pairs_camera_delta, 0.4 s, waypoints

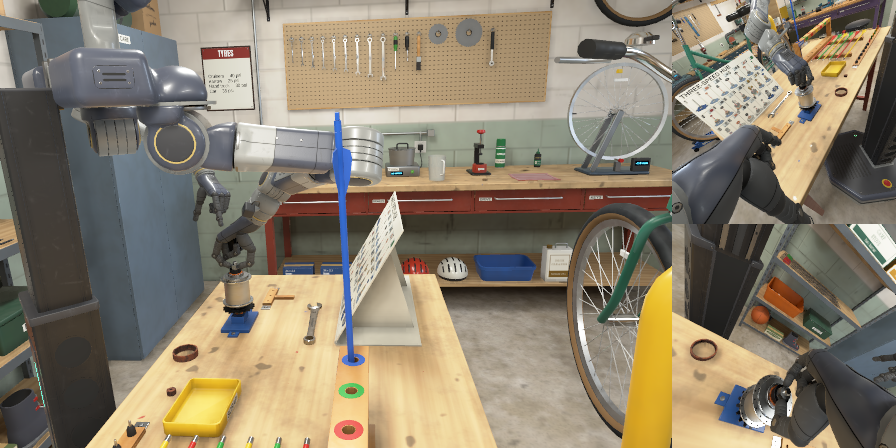R -243 109 1137, 3 97 25, -97 -3 24, 11, tips 17 28 108, 18 63 109, 6 45 63, -10 43 56, -22 42 51. L -377 -12 1395, -12 99 5, -80 -13 59, 71, tips 15 12 123, 15 -104 124, 6 -44 74, -10 -40 66, -21 -39 60. Base. Camera 1393, -3 -97 -26

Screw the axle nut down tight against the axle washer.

R: position x=+1 y=+0 z=+1 rotation rx=+0.1 ry=+0.1 rz=+0.0 grip=+8 thumb thumb_x=+0 thumb_y=-4 thumb_z=-1 index index_x=+0 index_y=+7 index_z=-1 middle middle_x=+0 middle_y=-1 middle_z=+9 ring ring_x=+0 ring_y=-4 ring_z=+6 little little_x=+1 little_y=-3 little_z=+5 | L: position x=+0 y=+0 z=+0 grip=-1 thumb thumb_x=+0 thumb_y=+0 thumb_z=+0 index index_x=+0 index_y=-2 index_z=+0 middle middle_x=+0 middle_y=+0 middle_z=+0 ring ring_x=+0 ring_y=+0 ring_z=+0 little little_x=+0 little_y=+0 little_z=+0 | base forward=+0 left=+0 turn_left=+0.0
